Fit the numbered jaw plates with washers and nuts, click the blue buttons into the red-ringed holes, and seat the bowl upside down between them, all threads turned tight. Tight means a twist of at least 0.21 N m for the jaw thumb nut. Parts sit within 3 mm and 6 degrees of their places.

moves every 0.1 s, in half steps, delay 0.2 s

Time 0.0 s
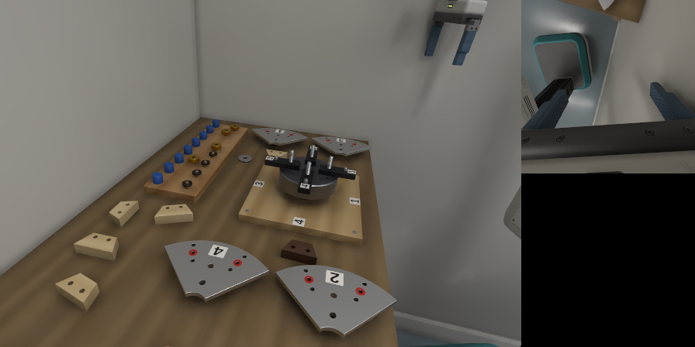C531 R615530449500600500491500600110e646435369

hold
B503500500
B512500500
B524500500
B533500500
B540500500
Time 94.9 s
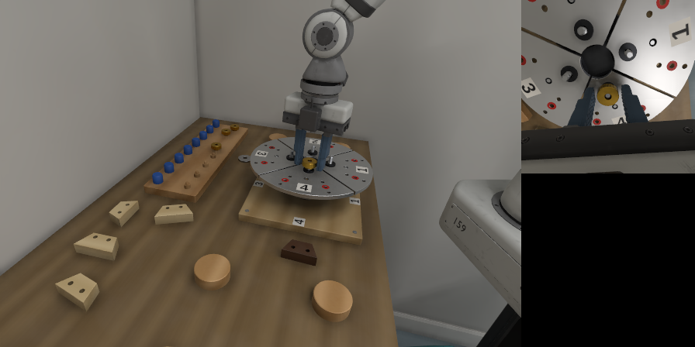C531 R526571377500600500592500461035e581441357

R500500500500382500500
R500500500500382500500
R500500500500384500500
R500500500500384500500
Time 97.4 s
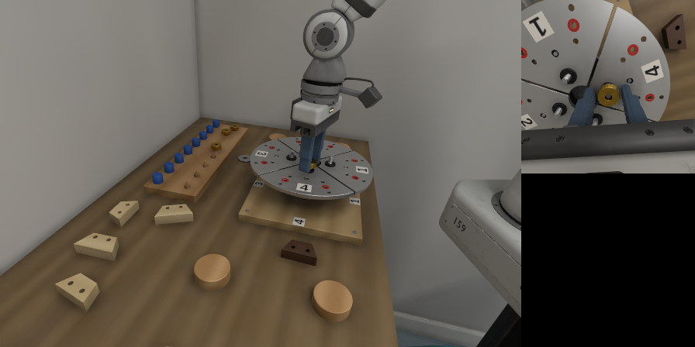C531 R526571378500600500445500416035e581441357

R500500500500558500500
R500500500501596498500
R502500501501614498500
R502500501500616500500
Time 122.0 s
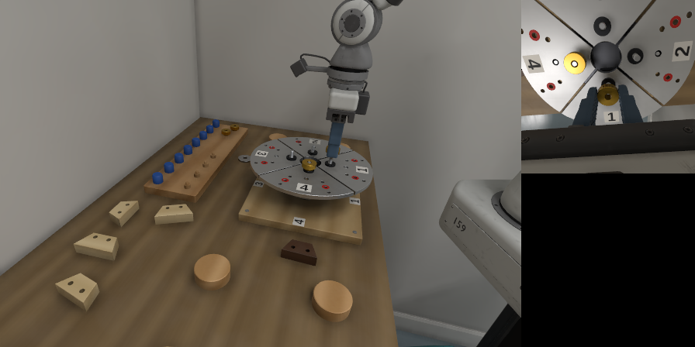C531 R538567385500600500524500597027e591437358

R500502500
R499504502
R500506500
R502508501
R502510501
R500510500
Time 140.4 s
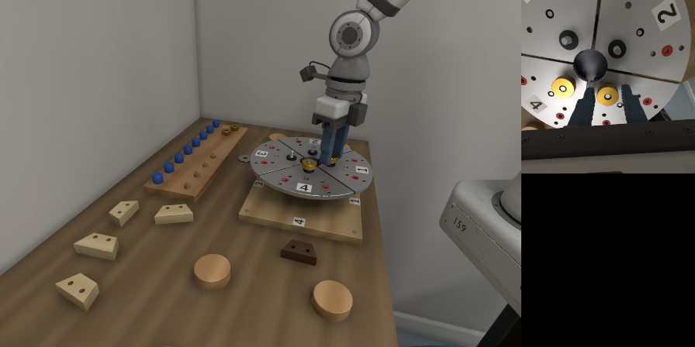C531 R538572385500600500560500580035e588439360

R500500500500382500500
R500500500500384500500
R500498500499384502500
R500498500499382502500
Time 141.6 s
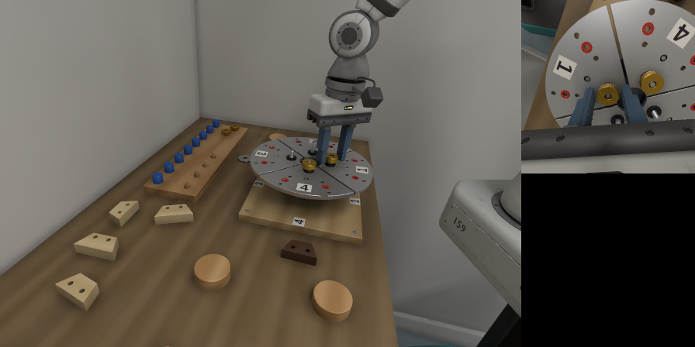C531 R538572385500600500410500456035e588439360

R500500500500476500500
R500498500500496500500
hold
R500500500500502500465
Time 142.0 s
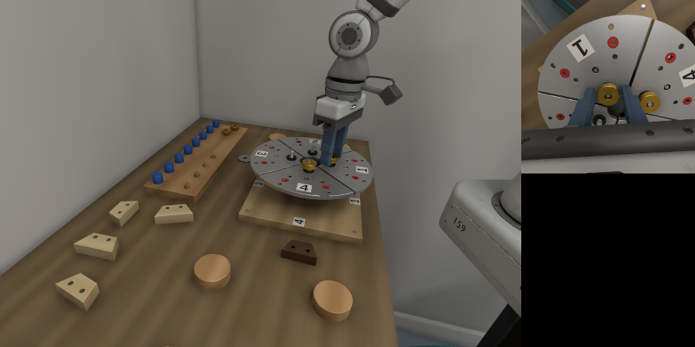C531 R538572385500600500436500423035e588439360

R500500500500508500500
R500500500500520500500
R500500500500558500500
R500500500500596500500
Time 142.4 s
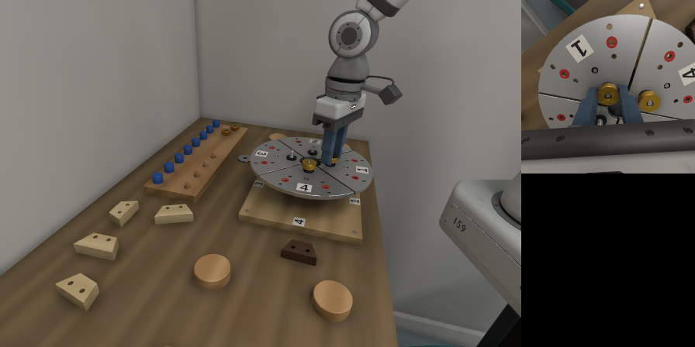C531 R538571385500600500432500426027e588439360

R500500500500614500500
R500500500500616500500
R500500500500616500500
R500500500501618498500
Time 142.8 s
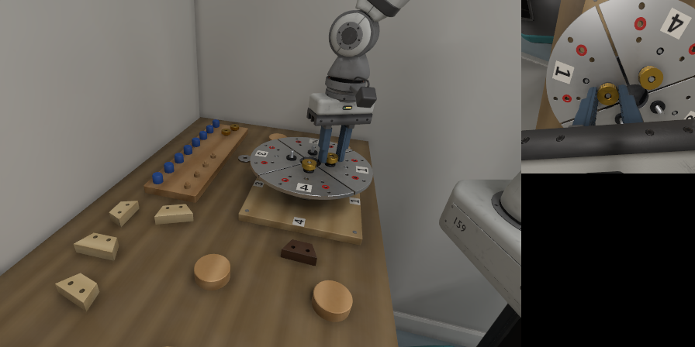C531 R538571385500600500401500488027e588439360

R500500500501618498500
R500500500501618498500
R500500500501618498500
R500500500500616500500
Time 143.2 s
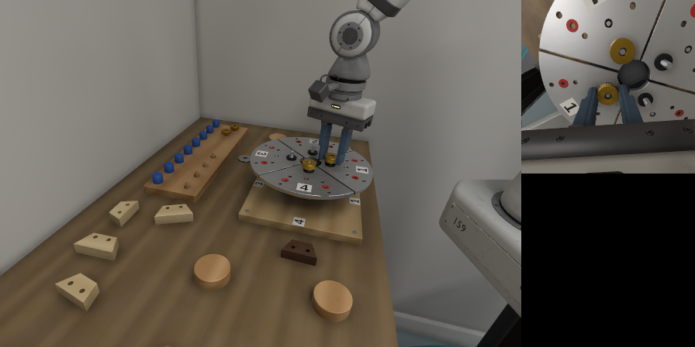C531 R538572385500600500428500570027e588439360

R500500500500616500500
R500500500500618500500
R500500500500618500500
R500500500500618500500
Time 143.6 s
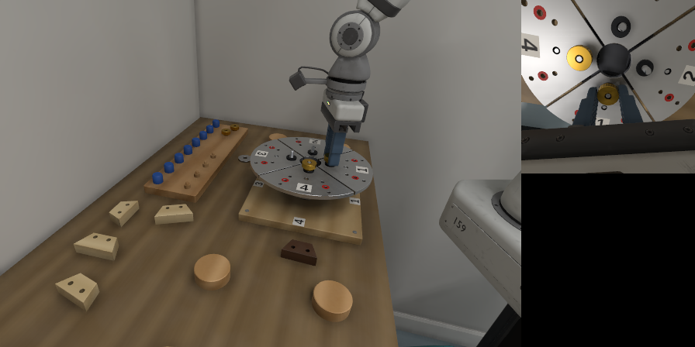C531 R538572385500600500508500600027e588439360

R500500500500618500500
R500500500500618500500
R500500500501618498500
R500500500501616498500
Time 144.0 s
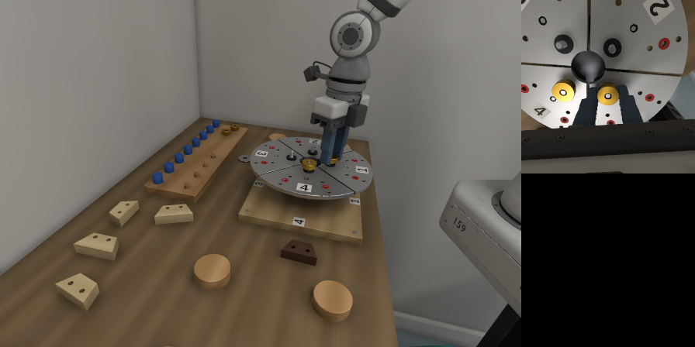C531 R538572385499600500583500556027e588439360

R500500500500616500500
R500500500498618499500
R500500500498618499500
R500500500501618498500
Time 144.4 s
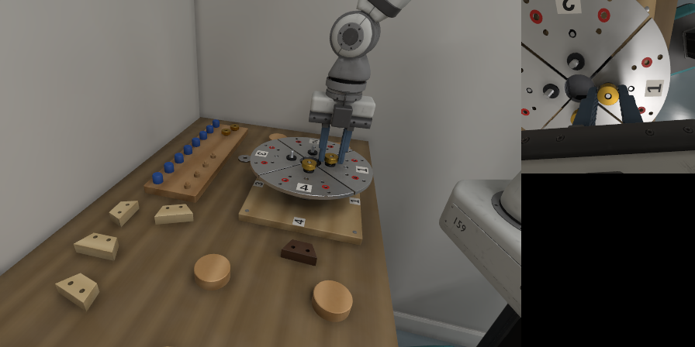C531 R538572385500600500596500472027e588439360

R502500501501618498500
R502500501500618500500
R502500501500616500500
R500500500500608500500
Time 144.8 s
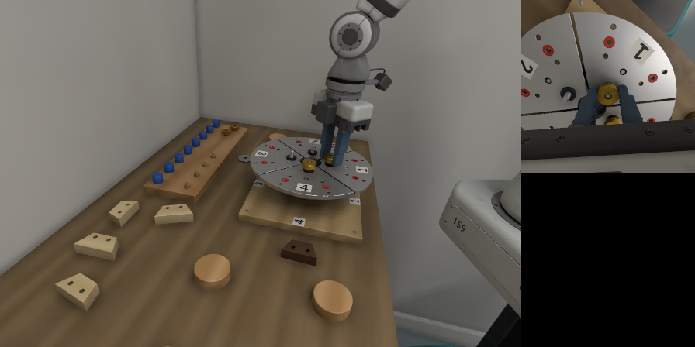C531 R538572385500600500538500408027e588439360

R500500500500568500500
R500500500500524500500
hold
hold
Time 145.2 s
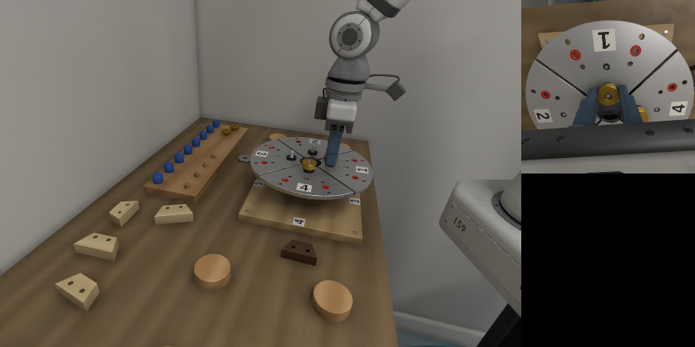C531 R538572385500600500477500403027e588439360

R500500500500494500510
R500500500500480500508
R500500500500442500500
R500500500500404500500
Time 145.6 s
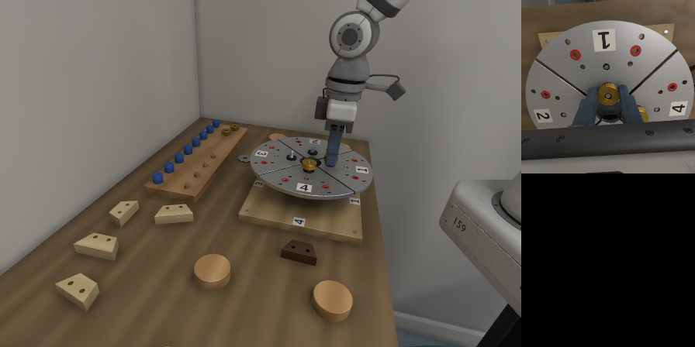C531 R538572385500600500480500402032e588439360

R500500500500386500500
R502500501498382499500
R502500501498382499500
R500500500499384502500
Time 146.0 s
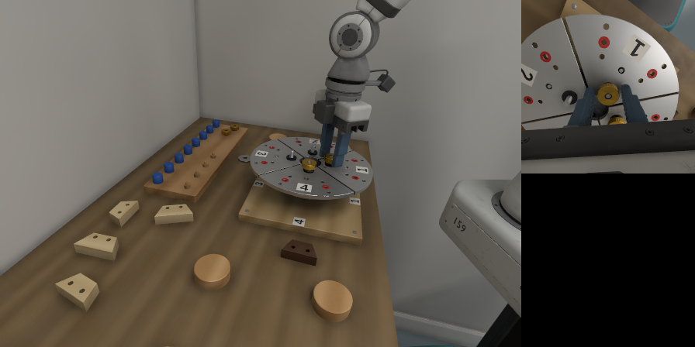C531 R538572385500600500549500413035e588439360

R500498500499384502500
R500498500500382500500
R500500500500382500500
R500500500500382500500
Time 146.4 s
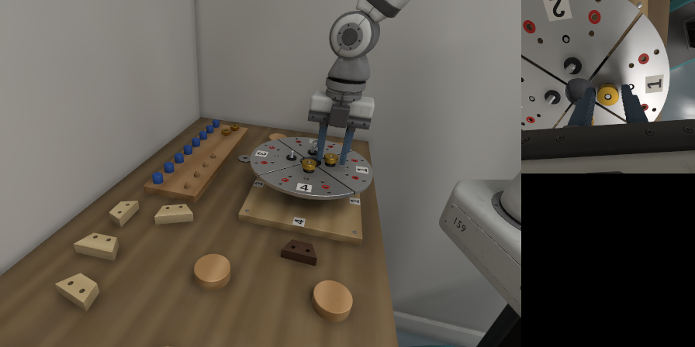C531 R538572385500600500598500483035e588439360

R500500500500384500500
R500500500500384500500
R500500500500382500500
R500500500500382500500
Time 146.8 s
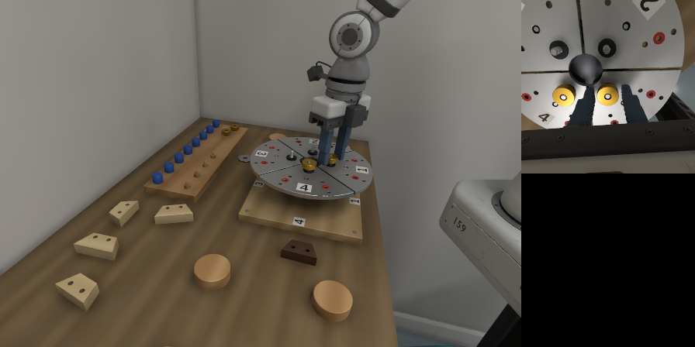C531 R538572385500600500576500565035e588439360

R500500500500382500500
R500500500498382499500
R500500500498384499500
R500500500499384502500
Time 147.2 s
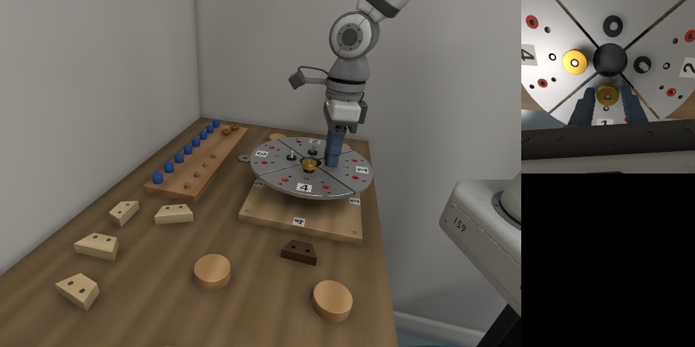C531 R538572385500600500496500600035e588439360

R500498500499382502500
R500498500500382500500
R500500500500382500500
R500500500500384500500
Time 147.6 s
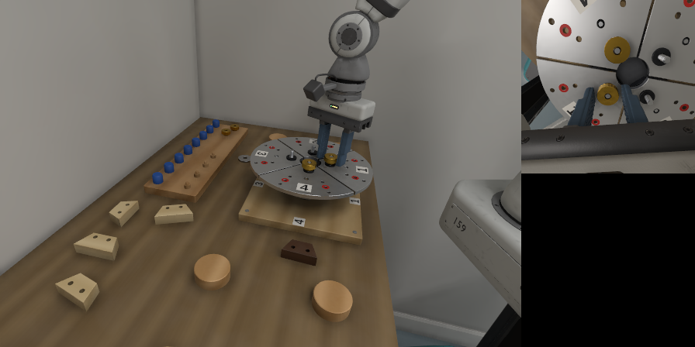C531 R538572385500600500420500561035e587439360

R502500501499384502500
R500500500499382502500
R500500500500382500500
R500500500500390500500
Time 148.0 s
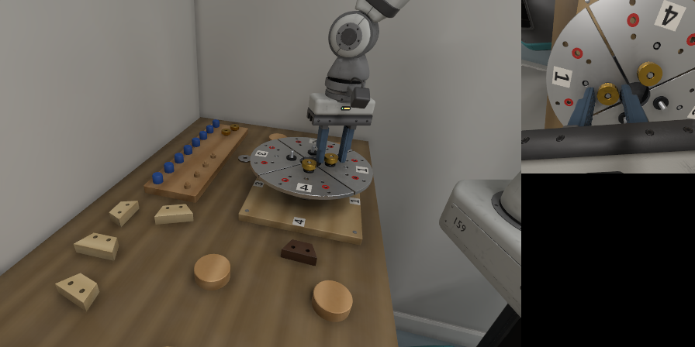C531 R538572385500600500403500477035e587439360

R500500500499432502500
hold
hold
R500498500500500500500
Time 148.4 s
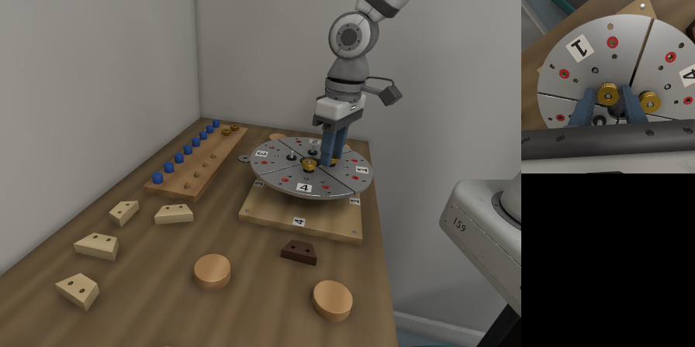C531 R538572385500600500436500423035e587439360

hold
R500500500500502500465
R500500500500506500500
R500500500500518500500
R500500500501552498500
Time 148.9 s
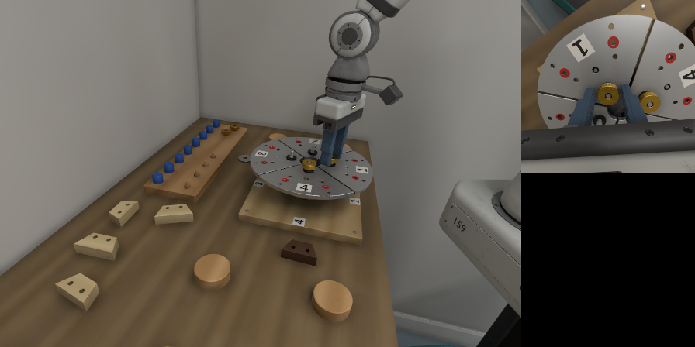C531 R538572385500600500435500424035e588439360

R500500500501586498500
R500500500500602500500
R500500500500604500500
R500500500501604498500
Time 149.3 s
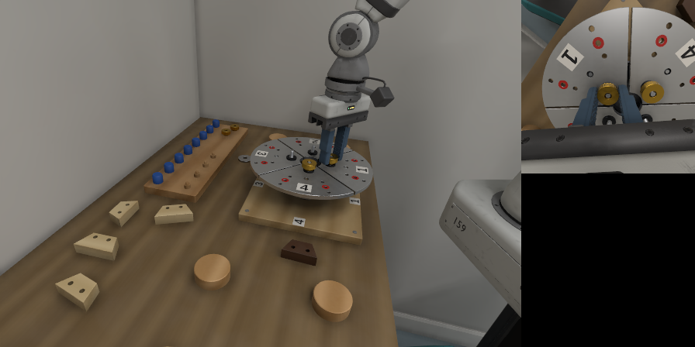C531 R538572385500600500412500453027e587439360

R500500500501604498500
R500500500501604498500
R500500500501606498500
R500500500501606498500
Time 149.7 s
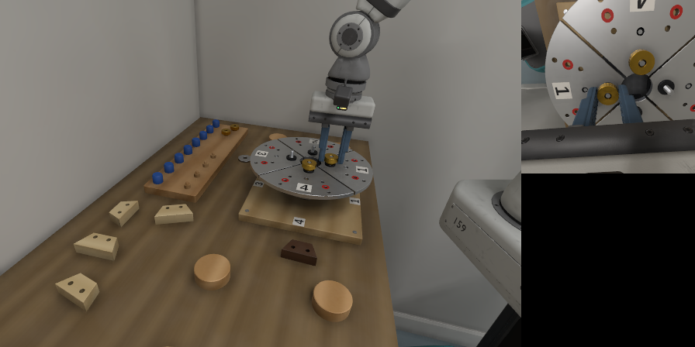C531 R538572385500600500404500529027e588439360

R500500500500604500500
R500500500500604500500
R500500500500604500500
R500500500500604500500
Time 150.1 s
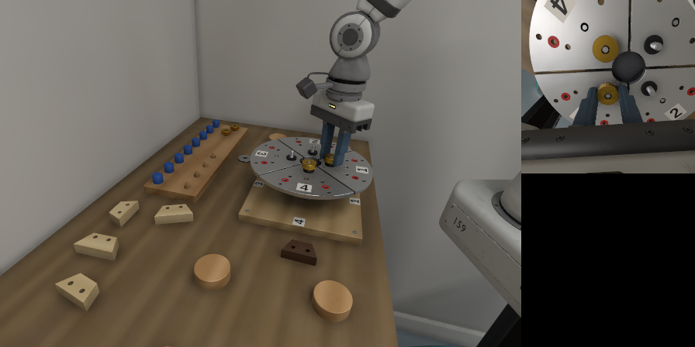C531 R538572385500600500453500589027e588439360

R500500500500604500500
R499500502500604500500
R499500502500606500500
R499500502500606500500
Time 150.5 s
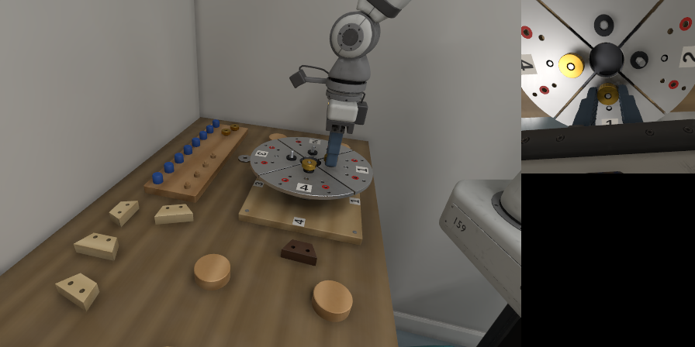C531 R538572385500600500530500595027e588439360

R499500502500604500500
R499500502500604500500
R499500502500604500500
R499500502500604500500
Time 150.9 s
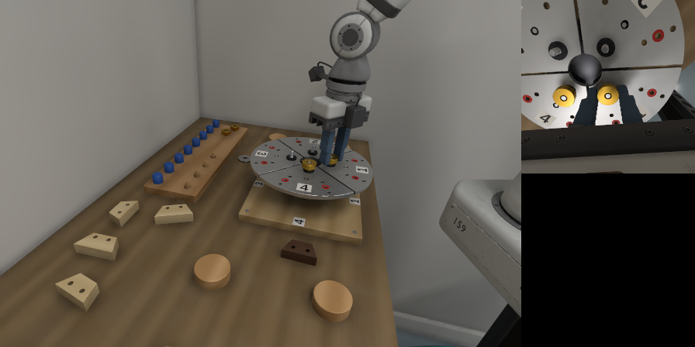C531 R538572385500600500589500546027e588439360

R501500503500604500500
R501500503498604499500
R501500503498602499500
R502500501501588498500
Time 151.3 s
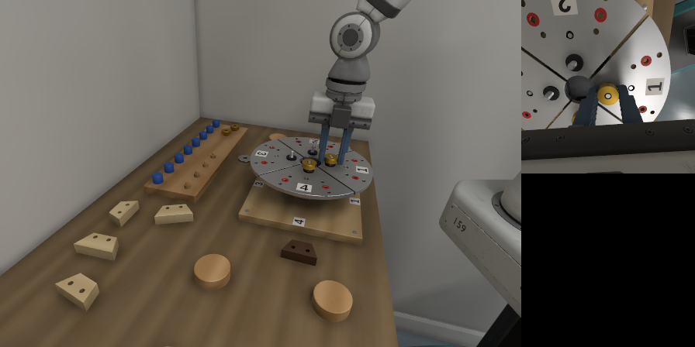C531 R538572385499600500592500460027e588439360

R500500500501572498500
R498500499500554500500
R500500500500542500500
R500500500500530500500
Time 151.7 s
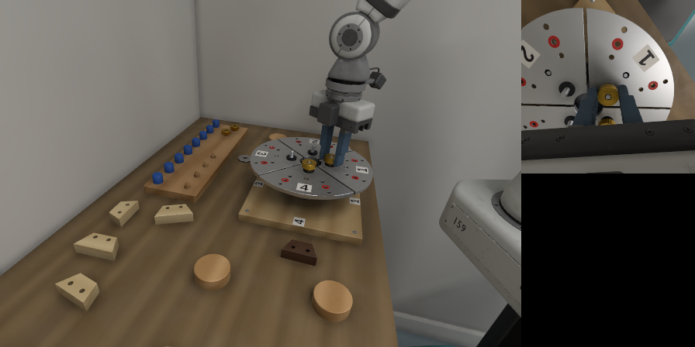C531 R538572385500600500557500418027e587439360

R500500500500520500500
hold
hold
R500500500500502500511
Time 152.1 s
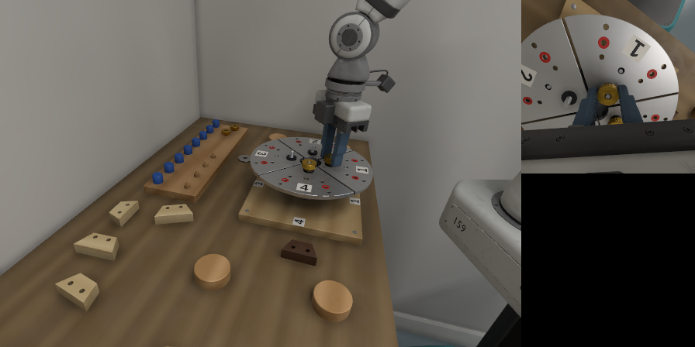C531 R538572385500600500538500407027e587439360

hold
hold
R500500500500502500500
R500496500
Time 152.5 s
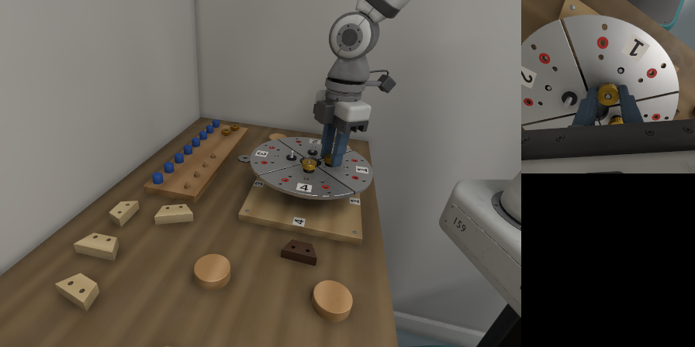C531 R538572385500600500537500407032e587439360

R499482502
R497468505500496500500
R486466519500478500500
R471474539500458500500
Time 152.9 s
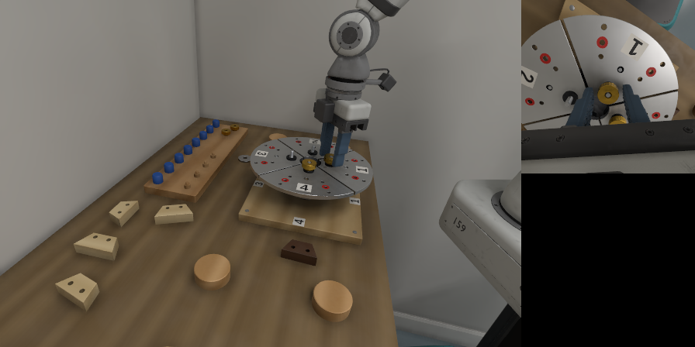C531 R538570385500600500536500407038e589438359

R454488559500436500500
R444498571500420500500
R439504575500414500500
R437504579500412500500
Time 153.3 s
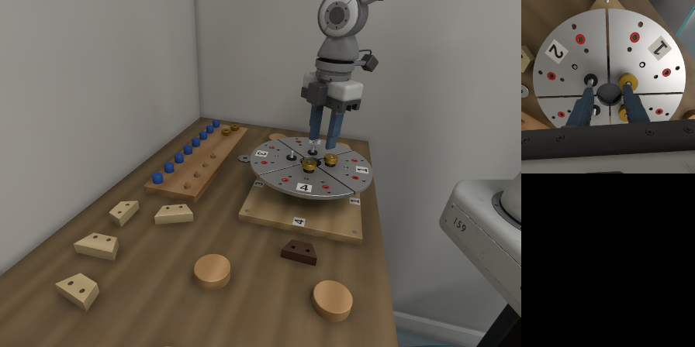C531 R532565393500600500562500422038e588439361

R437504579500410500500
R439506580499410502500
R440510578499412502500
R440514578502412501500
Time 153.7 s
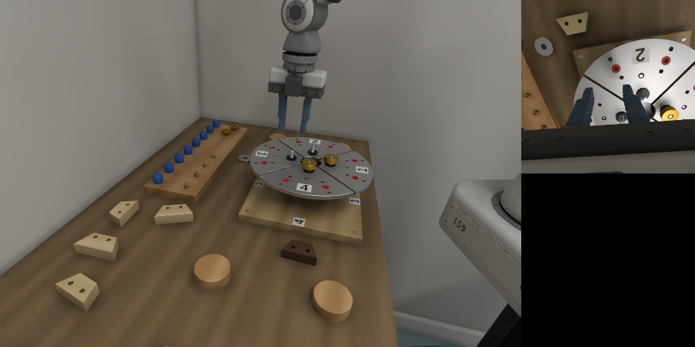C531 R518565410500600500597499477038e577446371

R437518579502410501500
R437522579502410501500
R439524580501410503500
R440526578499410502500
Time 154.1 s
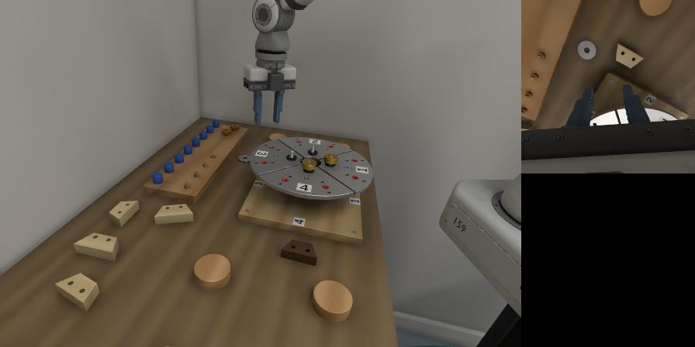C531 R505568427500600500590500543038e566457382

R438526577500412500500
R437528579502412501500
R441526576501414503500
R447526571501422503500
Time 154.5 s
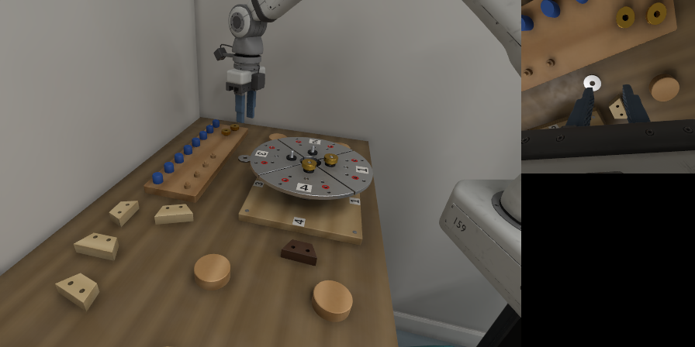C531 R491574444501600499544500590038e556473393

R458530552502442501500
R474534531502462501500
R488526516502480501500
R497516505
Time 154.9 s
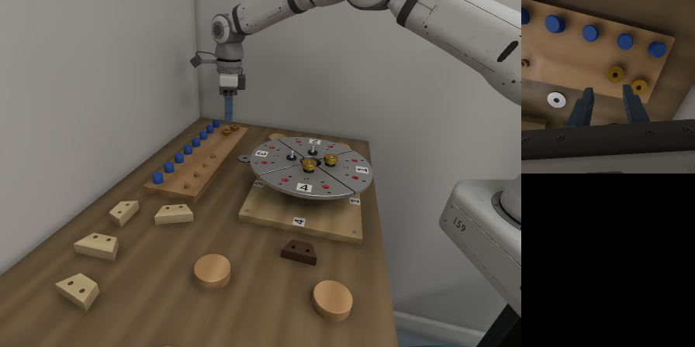C531 R480580458501600499489501599038e548494402

R500506500
R501504498
hold
hold
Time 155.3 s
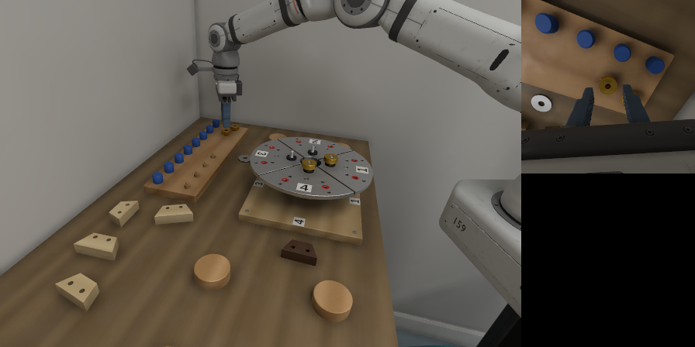C531 R478584460500600500480500598038e546500403

hold
R500512500
R500524500
R500530500
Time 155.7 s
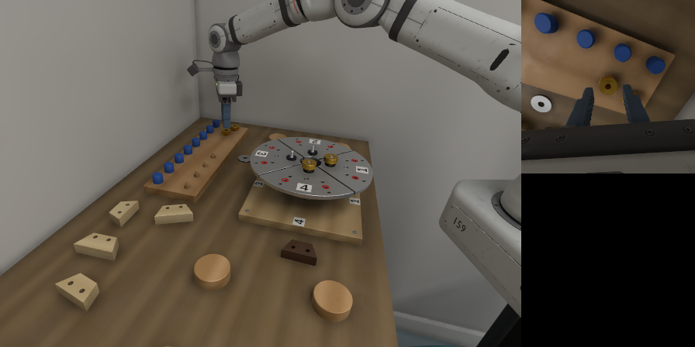C531 R478585460500600500481500598038e546499403

R500526500
R500518500
R500510500
R500504500
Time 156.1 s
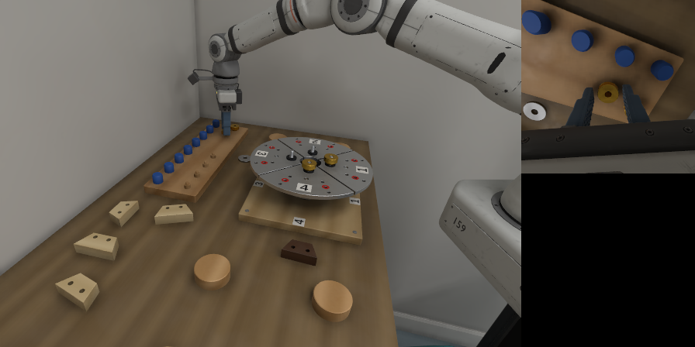C531 R478591460500600500481500598038e546502404

hold
R500500500500500500462
hold
hold
hold
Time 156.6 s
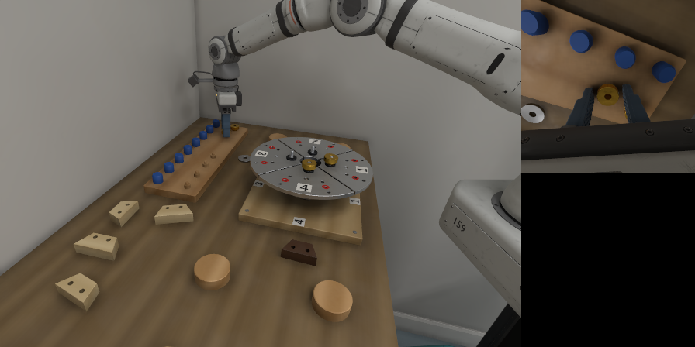C531 R478592460500600500481500598037e545503404

hold
hold
R502484501
R504466498
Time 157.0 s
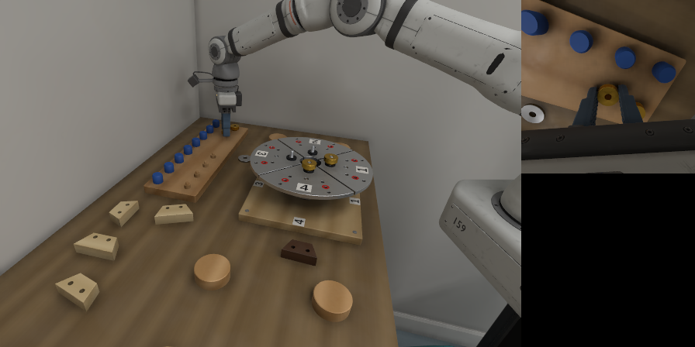C531 R478592460500600500481500598027e545503404

R509450485
R517442468
R530446443
R542454425
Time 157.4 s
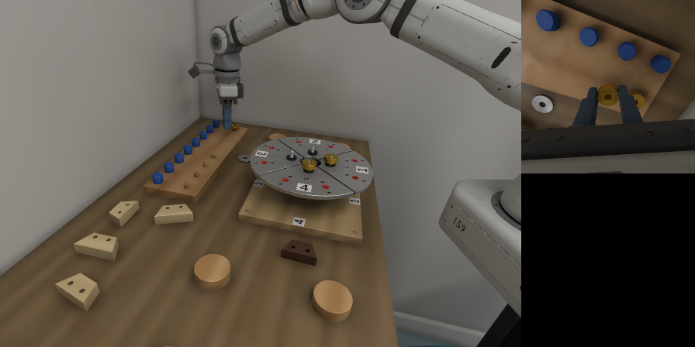C531 R479584458500600500481500598027e547498403

R548460415
R549462413
R550462416
R548462415
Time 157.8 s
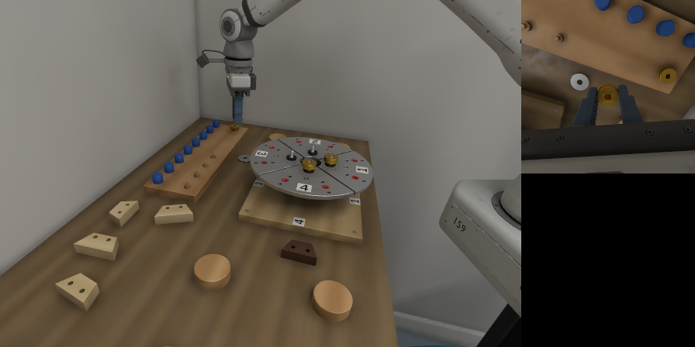C531 R488575442500600501481499598027e553476393

R549464413
R549466413
R549472413
R550480411
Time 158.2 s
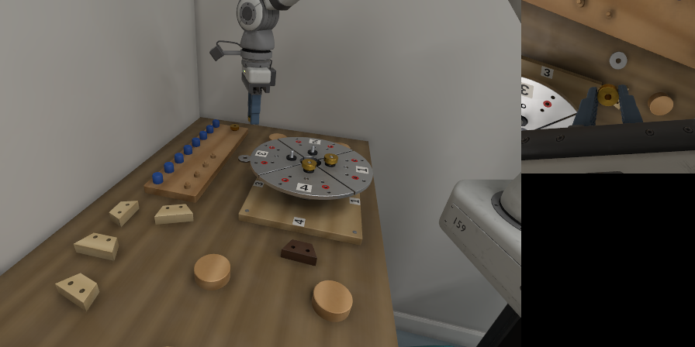C531 R499567423500600501481499598027e563459381

R551488409
R550492411
R545496420
R539500433
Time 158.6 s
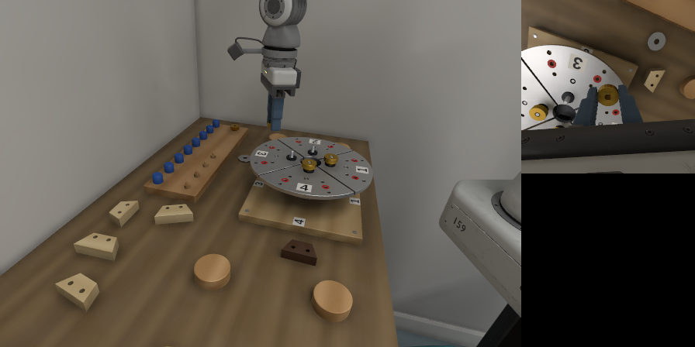C531 R511563404500600501481499598027e573447370

R527510453
R515518472
R507518488
R502512497
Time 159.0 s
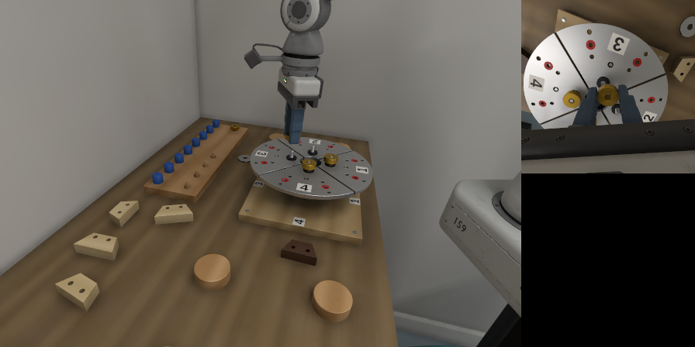C531 R518564391500600500481500598027e580442362

R500506500
R500502500
hold
hold
